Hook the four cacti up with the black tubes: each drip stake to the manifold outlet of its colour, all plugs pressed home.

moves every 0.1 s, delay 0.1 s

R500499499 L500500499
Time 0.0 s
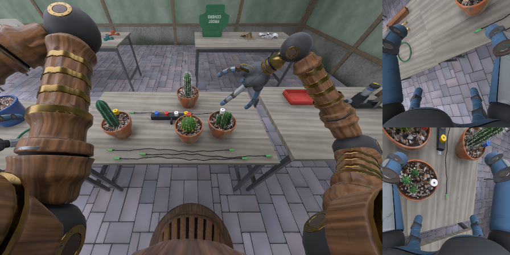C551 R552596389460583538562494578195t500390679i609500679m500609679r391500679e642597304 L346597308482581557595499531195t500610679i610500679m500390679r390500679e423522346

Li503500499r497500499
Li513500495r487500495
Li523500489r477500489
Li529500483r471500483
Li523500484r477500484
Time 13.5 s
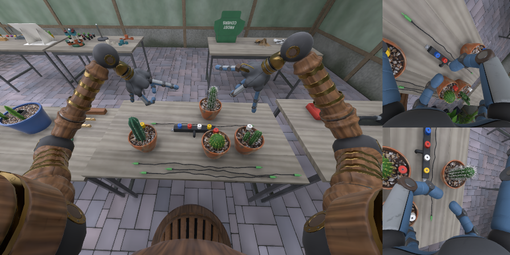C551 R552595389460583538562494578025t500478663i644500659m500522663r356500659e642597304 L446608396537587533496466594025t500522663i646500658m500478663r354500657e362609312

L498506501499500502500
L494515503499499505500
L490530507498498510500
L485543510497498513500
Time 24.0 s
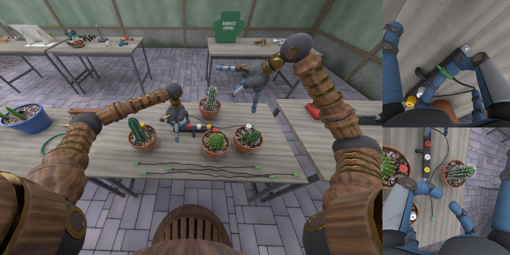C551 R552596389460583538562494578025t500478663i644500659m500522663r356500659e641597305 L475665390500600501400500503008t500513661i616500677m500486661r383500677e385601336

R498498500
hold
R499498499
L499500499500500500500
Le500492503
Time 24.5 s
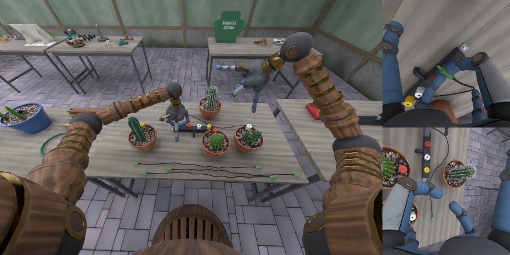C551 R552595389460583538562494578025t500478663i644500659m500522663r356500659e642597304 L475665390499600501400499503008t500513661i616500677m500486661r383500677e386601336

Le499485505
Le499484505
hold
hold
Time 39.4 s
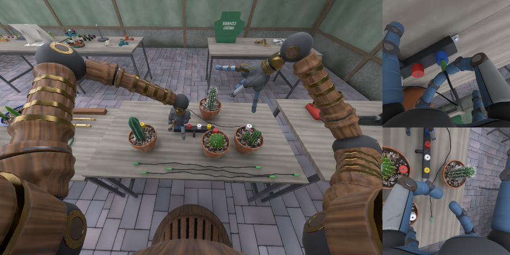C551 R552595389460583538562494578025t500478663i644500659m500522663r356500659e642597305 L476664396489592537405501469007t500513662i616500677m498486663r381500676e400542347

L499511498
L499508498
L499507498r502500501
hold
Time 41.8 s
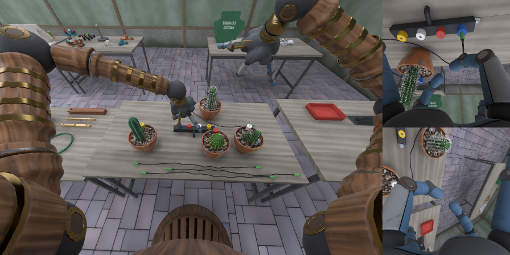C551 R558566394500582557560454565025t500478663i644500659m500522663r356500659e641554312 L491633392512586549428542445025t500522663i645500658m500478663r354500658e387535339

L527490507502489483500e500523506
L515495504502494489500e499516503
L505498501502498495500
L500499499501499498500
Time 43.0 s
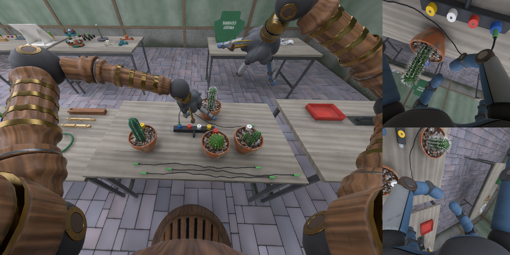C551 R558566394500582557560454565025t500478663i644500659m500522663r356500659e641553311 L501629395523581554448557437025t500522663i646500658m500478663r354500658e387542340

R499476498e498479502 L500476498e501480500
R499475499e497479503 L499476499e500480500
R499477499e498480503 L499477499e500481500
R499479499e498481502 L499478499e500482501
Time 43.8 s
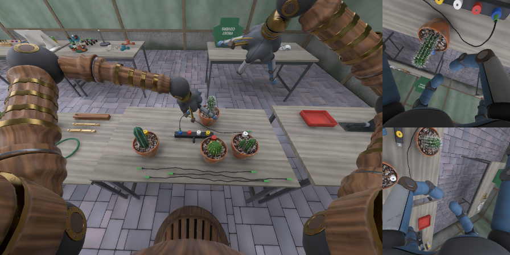C551 R558564394500582557560454565025t500478663i644500659m500522663r356500659e641552312 L502627395523581554448557437025t500522663i646500658m500478663r354500658e387541340

R499479499e499480502 L499479498e500481501
R499477498e498479502 L499477499e500480501
R499477498e498479502 L499477499e501480501
R499479498e499480502 L499479499e501481501
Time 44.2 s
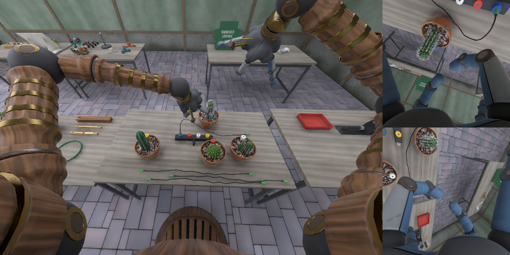C551 R558565394500582557560454565025t500478663i644500659m500522663r356500659e641553312 L502627395523581554448557437025t500522663i646500658m500478663r354500658e387541340

R499484499e500482501 L499484499e501483502
R499490499 L500490499e502490502
hold
hold
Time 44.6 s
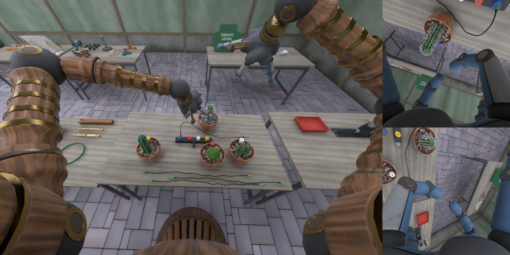C551 R558567394500582557560454565025t500478663i644500659m500522663r356500659e642554312 L502629395523581554448557437025t500522663i646500658m500478663r354500658e387542341

hold
hold
hold
B501499498
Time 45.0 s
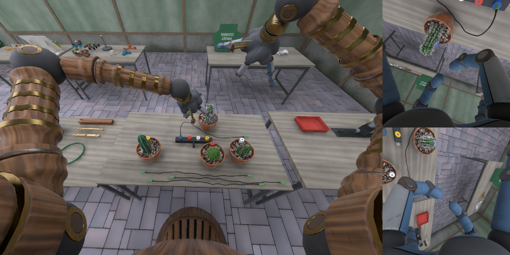C551 R558566394500582557560454565025t500478663i644500659m500522663r356500659e641553311 L502629395523581554448557437025t500522663i646500658m500478663r354500658e387542340

B506496488
B513491472
B519486457
B525482445
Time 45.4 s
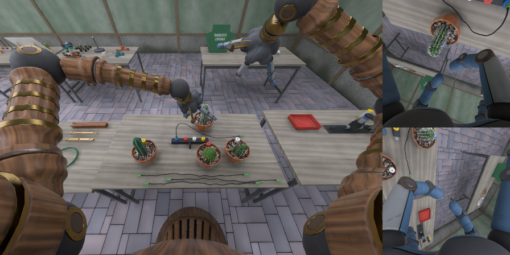C551 R558566394501582557560454565025t500478663i644500659m500522663r356500659e643553313 L502629396524580555448558437025t500522663i646500658m500478663r354500658e389542342

B529479436
L502499498 B530478432
B530478432
B528479436
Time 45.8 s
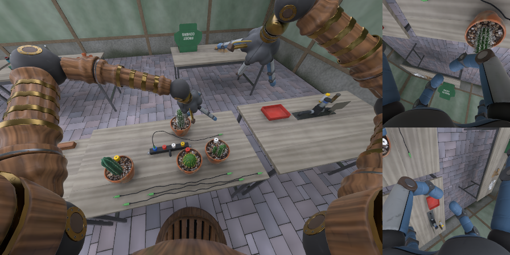C551 R558567393500582557560454565025t500478663i644500659m500522663r356500659e641553310 L501629395523581554448557437025t500522663i646500658m500478663r354500658e386542339

B524482444
B518486457
B512491471
B506496487
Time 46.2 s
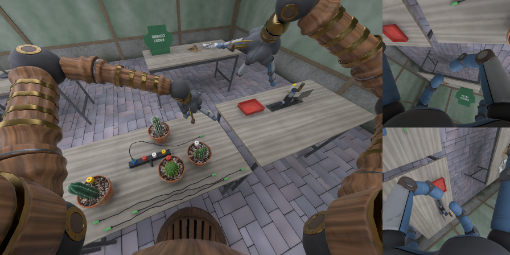C551 R557567393499582557560455565025t500478663i644500659m500522663r356500659e640553310 L501629394522581554448557437025t500522663i646500658m500478663r354500658e385542339

hold
hold
hold
hold
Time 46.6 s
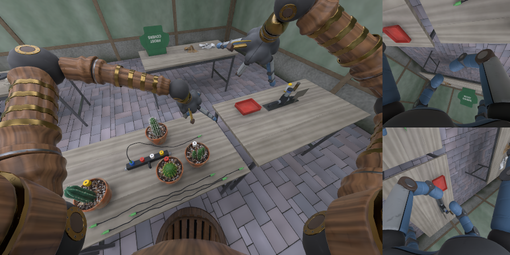C551 R557566393500582557560454565025t500478663i644500659m500522663r356500659e642553312 L502629395523581555448558437025t500522663i646500658m500478663r354500658e387542340

hold
hold
hold
hold
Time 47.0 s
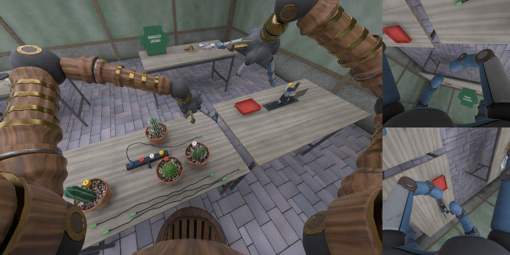C551 R558566394500582557560454565025t500478663i644500659m500522663r356500659e641553311 L501629395523581554448557437025t500522663i646500658m500478663r354500658e386542340

hold
L501500494499499499500
L504503487498498498500
L509509476497496496500
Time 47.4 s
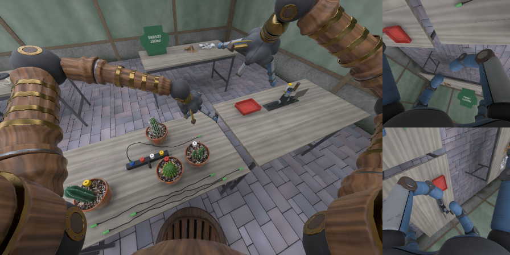C551 R558566394500582557560454565025t500478663i644500659m500522663r356500659e642553311 L503630393523581553450557435025t500522663i646500658m500478663r354500658e387543341

L514515465496494494500e507521507
L518520454494493492500e508526508
L520523449494494492500e512531509
L520526447494495494500e515536510
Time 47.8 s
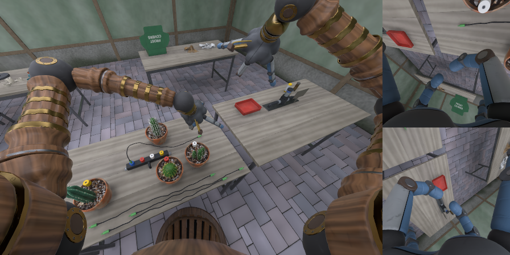C551 R558566394500582557560454565025t500478663i644500659m500522663r356500659e641553311 L510638375527583549462556427025t500522663i646500658m500478663r354500658e390554344

L520528447494496495500e519537510
L520529448494497496500e523536509
R499499499 L519530450493497498500e528534509
L519532451492496500500e533534509
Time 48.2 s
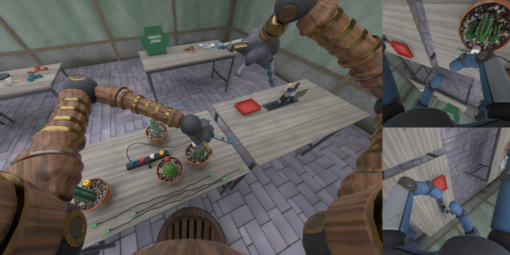C551 R558567394500582557560454565025t500478663i644500659m500522663r356500659e642554311 L519652352529585543470551419025t500522663i646500658m500478663r354500658e401570348

L519534452491496502500e538534508
L518535456489493504500e542532506
L517540459486490506500e544535503
L515543465484487508500e540538499
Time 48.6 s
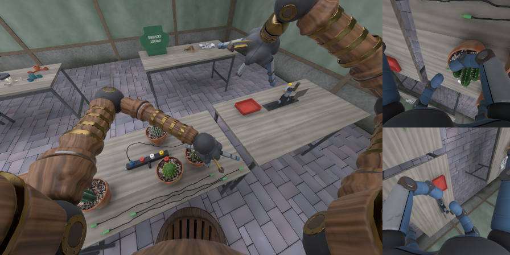C551 R558566394500582557560454565025t500478663i644500659m500522663r356500659e641553312 L527668333520593531477535409025t500522663i646500658m500478663r354500658e419585351

L512545472482484508500e532538495
L508548481481482507500e522538491
L504549489482481507500
L501543495487485505500
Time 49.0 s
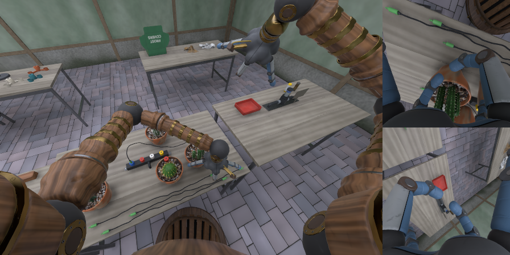C551 R557566394500582557560454565025t500478663i644500659m500522663r356500659e641553312 L531689323503600508501507400025t500522663i646500658m500478663r354500658e430602347

L500535498492491503500
L499523499e501512495
L499512499499499500500
hold
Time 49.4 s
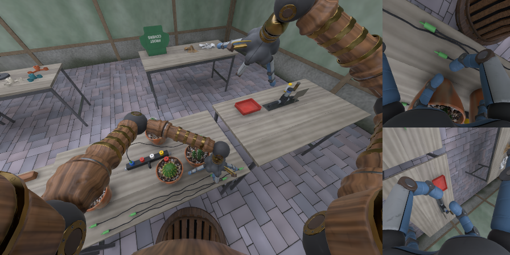C551 R557566394500582557560454565025t500478663i644500659m500522663r356500659e641553312 L531701322499600500509500400025t500522663i646500658m500478663r354500658e432609345

L500500499
hold
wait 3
L500503501
L502509503501500499500
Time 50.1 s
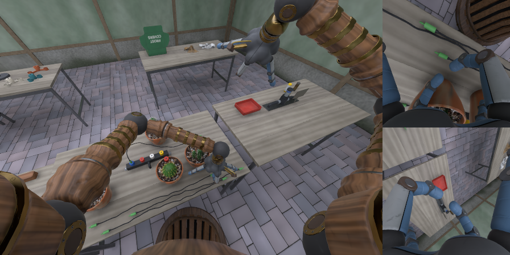C551 R557566394500582557560454565025t500478663i644500659m500522663r356500659e641553312 L531701323500600500509500400025t500522663i646500658m500478663r354500658e432610344

L503519503
L504528503e506512495
L503532503e507513494
L501531502e505513493
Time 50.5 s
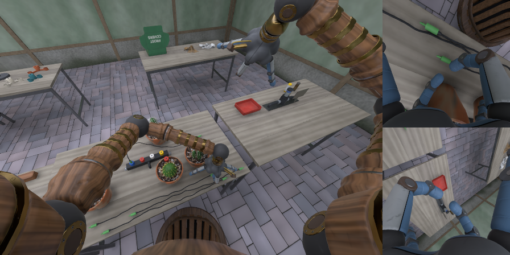C551 R557566394500582557560454565025t500478663i644500659m500522663r356500659e641553312 L533711324500600500509500400025t500522663i646500658m500478663r354500658e434614342

L500524500
L499515499
L499508499
L499504499
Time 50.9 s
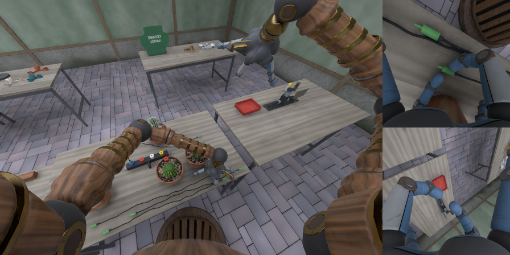C551 R557566394500582557560454565025t500478663i644500659m500522663r356500659e641553312 L533721325500600500509500400025t500522663i646500658m500478663r354500658e435618340

hold
L499500499
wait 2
Lt500495501m500504501
Lt500491501
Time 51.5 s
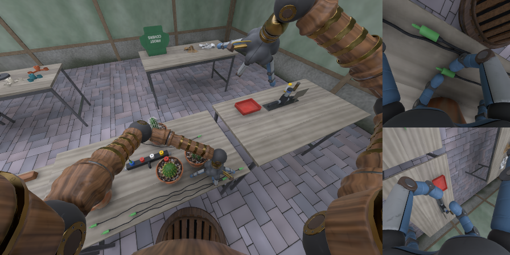C551 R557566394500582557560454565025t500478663i644500659m500522663r356500659e641553312 L533721325500600501509501400024t500522662i646500658m500478662r354500658e435619340

Lt500496500m500505500
Lt500495500m500505500
Lm500505500
Lt500497499i499500501m500503498r501500501
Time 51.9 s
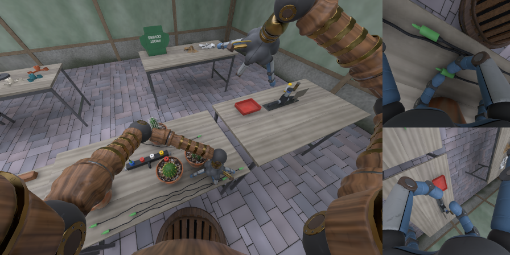C551 R557566394500582557560454565025t500478663i644500659m500522663r356500659e641553312 L533721325500600501509501400012t500515663i646500658m500483663r354500658e435619340

Lt500495496i495500505m500507494r506500505
Lt500493494i492500506m500511491r508500506
Lt500492495i492500506m500511492r508500506
Li492500506r508500506
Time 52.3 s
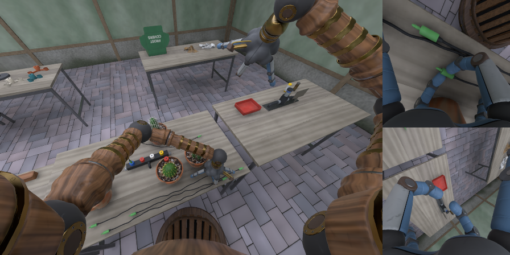C551 R557566394500582557560454565025t500478663i644500659m500522663r356500659e641553312 L533721325501600501509501400009t500513662i643500660m501485661r360500662e435619340

Li492500506r508500506
hold
Li492500506r508500506
hold
